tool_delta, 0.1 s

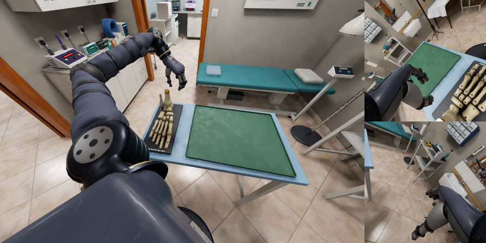R 570 306 -248, 0 100 0, 87 0 49, 96, tips 15 -12 123, 21 106 124, 4 106 125, -13 107 122, -28 104 102. L -35 336 552, 0 100 0, -88 0 47, 40, tips 15 -19 124, 23 -74 126, 6 -74 125, -10 -40 66, -22 -39 60. Base. Head 51 48. Camera 591, 0 74 67, 100 0 0

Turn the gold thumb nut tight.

R500500500500500500500t500500500 L508479497501500500501t500500500i500500500m500500500r500500500l500499500 E500500
